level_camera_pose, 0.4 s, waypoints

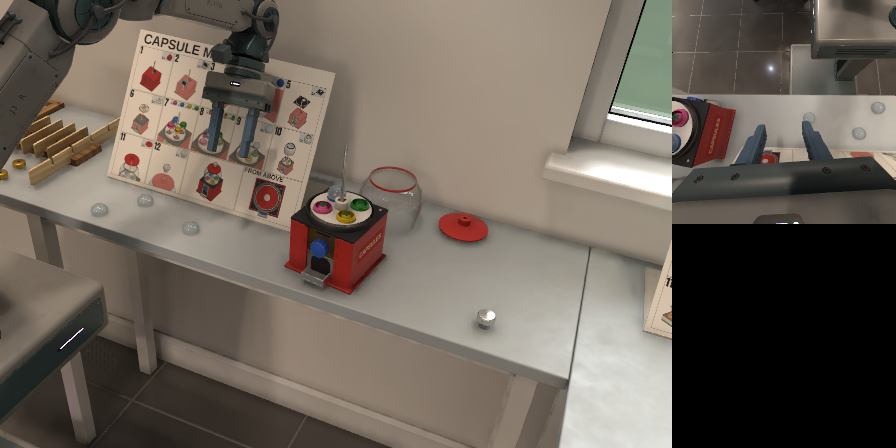R -145 550 1031, -14 87 -48, -96 0 29, 48. Base. Camera 718, 4 56 83, 100 -7 0
R464637508486587452404500529048 B500500500

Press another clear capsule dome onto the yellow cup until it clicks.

R434644511465587465429499570048
